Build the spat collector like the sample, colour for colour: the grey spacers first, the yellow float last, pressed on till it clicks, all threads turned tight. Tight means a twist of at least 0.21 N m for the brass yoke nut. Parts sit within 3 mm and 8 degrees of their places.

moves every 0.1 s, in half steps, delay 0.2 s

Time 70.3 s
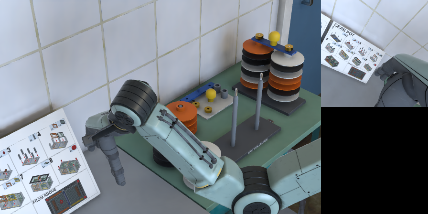C536 R463703473500600500449500586115t519487648i527625649m505626650r484626645e544706447

hold
Rm500498500
Ri497500500m500477498r500488501
Ri495500500m501448482r500451492
Ri493500499m502435455r502429465
Rm502452449r503439437
Rm502478463r503470444
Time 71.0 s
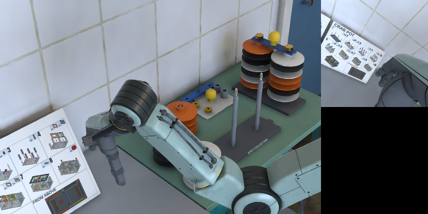C536 R463703473500600500449500586093t519487648i523624649m506574632r483578637e544706447

Rm501495485r501494468
Rm501498492
Rm500500494
R500494500
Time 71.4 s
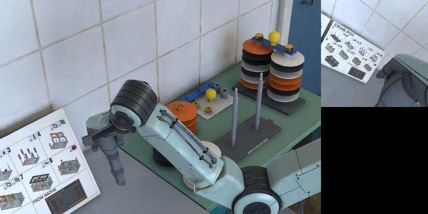C536 R463703473500600500449500586081t520487647i520621650m508553594r486548581e544706447

R500482500e500482500
R500464500e500464500
R502452501e498456499
R502452501e497456501
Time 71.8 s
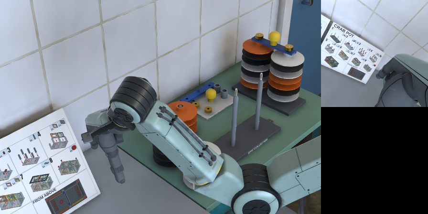C536 R463698473500600500449500586081t520487647i520621650m508553590r486549580e543702447

R500456500e498458499
R500460500e500460500
R500462500e500460500
R500468500e504466500
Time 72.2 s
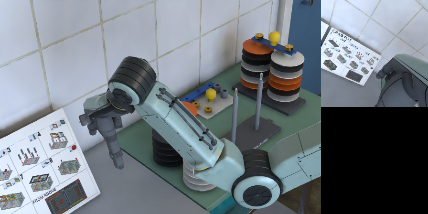C536 R463688473500600500449500586081t520487647i520621650m508553590r486549580e543692447

R500484500e505480499
hold
hold
hold
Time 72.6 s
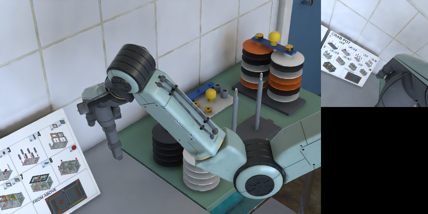C536 R463684473500600500449500586081t520487647i520621650m508553590r486549580e544687447

hold
hold
B494500494
B483500481
R504498498 B470501466
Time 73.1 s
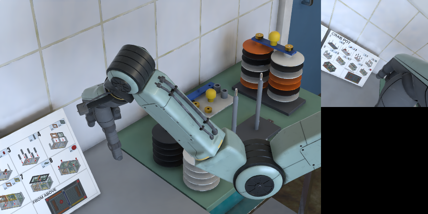C536 R463684473500600500449500586081t520487647i520621650m508553590r486548580e544687447

R507494495 B460502455
R509494496 B454502450
B454502451
B458502455
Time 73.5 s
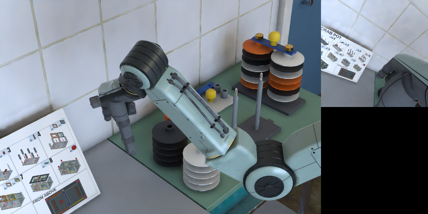C536 R476684480500600500459500591081t520487647i520621650m508553590r486549580e555687444

B467501464
B479501478
R497502503 B492500490
R497502503 B500500495
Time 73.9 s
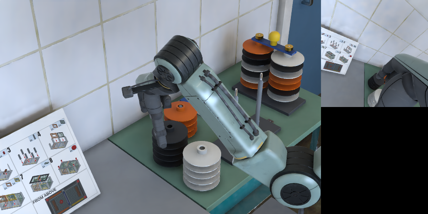C536 R492684483500600500471500596081t520487647i520621650m508553590r486548580e564687440

B503500490
B503500481
R502498501 B502500473
B503500466
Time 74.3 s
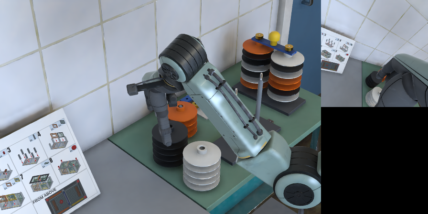C536 R494684488500600500474500596081t520487647i520621650m508553590r486548580e565687443

R504498501 B504500460
B504500455
B505500450
R502500502 B506500445
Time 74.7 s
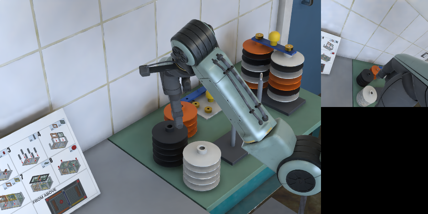C536 R505684506500600500484500599081t520487647i520621650m508553590r486548580e571687455

B506500441
B506500438
B506500436
B506500435
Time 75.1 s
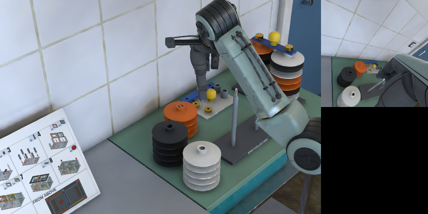C536 R525684533500600500502500600081t520487647i520621650m508553590r486548580e582687471

B507500434
B507500434
B506500435
B506500437
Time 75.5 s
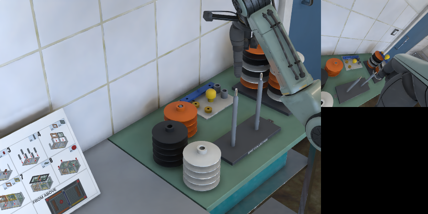C536 R554684558500600500522500598081t520487647i520621650m508553590r486548580e597687486

B506500440
B506500444
B505500449
B505500453
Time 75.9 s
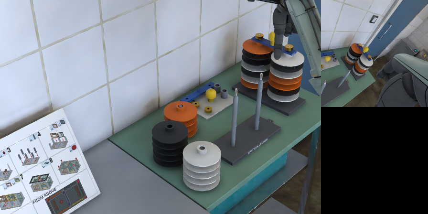C536 R586684576500600500540500591081t520487647i520621650m508553590r486548580e614687497

B504500459
B504500465
B503500472
R497500499 B502500479
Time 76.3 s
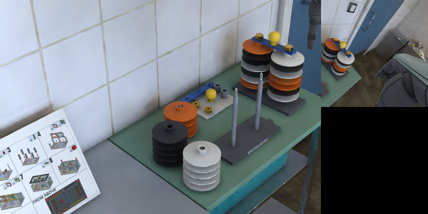C536 R611684585500600500553500585081t520487647i520621650m508553590r486548580e627687502

R496500498 B502500486
B501500494
R497500500 B502500501
B505500507
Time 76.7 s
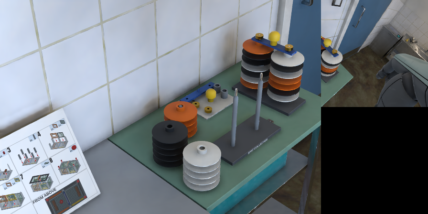C536 R622684587500600500558500582081t520487647i520621650m508553590r486548580e631687504

B509500513
B513500519
B518501525
R501500502 B522501530
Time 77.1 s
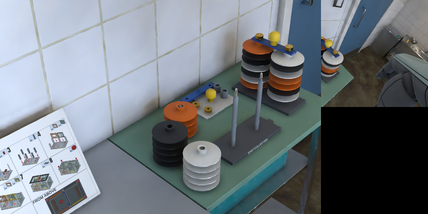C536 R618684588500600500555500583081t520487647i520621650m508553590r486548580e630687506

R498500501 B526501534
B529501538
B532501544
B535502549
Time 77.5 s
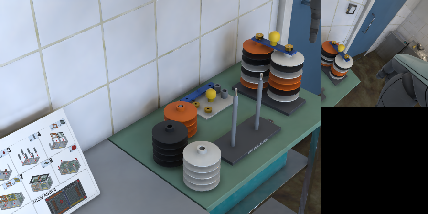C536 R605684593500600500547500589081t520487647i520621650m508553590r486548580e625687513

B539502553
B541502556
R498502501 B543502559
B545503563
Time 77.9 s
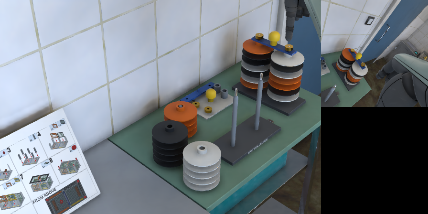C536 R586684598500600500532500595081t520487647i520621650m508553590r486548580e618687522

B546503565
B547503565
B548503565
B549503567
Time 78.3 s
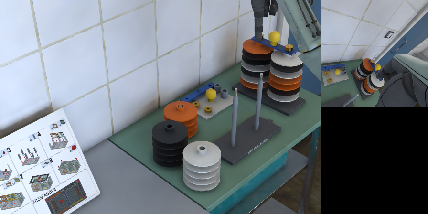C536 R560684598500600500513500599081t520487647i520621650m508553590r486548580e606687530

B548503567
B548503566
B547503565
B545503563
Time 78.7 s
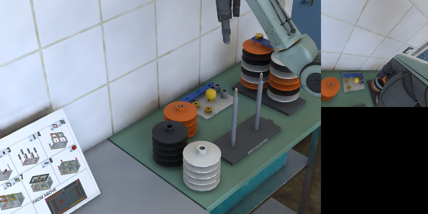C536 R534684594500600500492500600081t520487647i520621650m508553590r486548580e593687537

B543503561
B542503557
B540503554
B537503550
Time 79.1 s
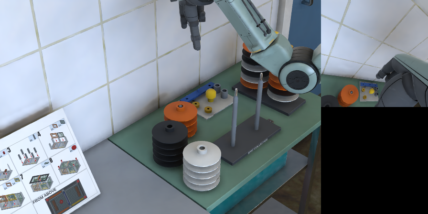C536 R510684585500600500472500596081t520487647i520621650m508553590r486548580e580687541

B534502545
R500498500 B531502540
R502498501 B527502537
B523502531
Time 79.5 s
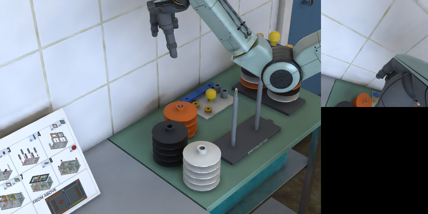C536 R492684575500600500457500590081t520487647i520621650m508553590r486548580e569687542

B519501524
B516501518
B512501514
R503500502 B507501509
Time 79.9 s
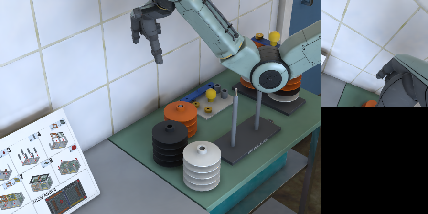C536 R483684567500600500449500586081t520487647i520621650m508553590r486548580e563687542

B502501505
R503498499
hold
hold
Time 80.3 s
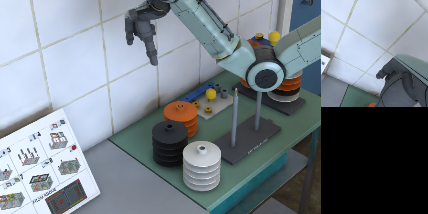C536 R481684566500600500447500585081t520487647i520621650m508553590r486548580e562687543

hold
hold
hold
hold
